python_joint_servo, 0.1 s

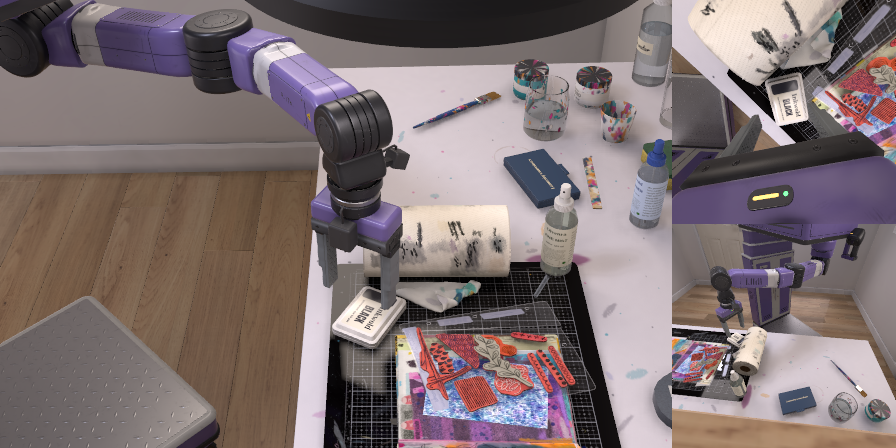R joints 65 96 86 40 -91 -98 58, 381 -694 73, 0 0 -100, 28 -96 0, 80. Torso joints 174. Camera -250 -1388 950, 51 59 -63, 73 -68 -5
arm.servo_j([1.139, 1.684, 1.497, 0.696, -1.589, -1.707, 1.013])
arm.gripper.move(0.080)
torso.move(0.174)

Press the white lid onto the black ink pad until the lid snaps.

arm.servo_j([1.138, 1.729, 1.460, 0.733, -1.599, -1.764, 0.971])
